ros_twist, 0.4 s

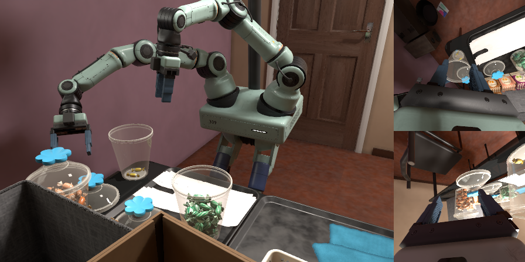R 606 -295 98, 54 54 -64, -71 70 -1, 86. L 395 -99 247, 15 -9 -98, 57 82 1, 50. Camera 1146 466 522, -79 -47 -39, -51 86 -1

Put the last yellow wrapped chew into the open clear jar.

finished: true
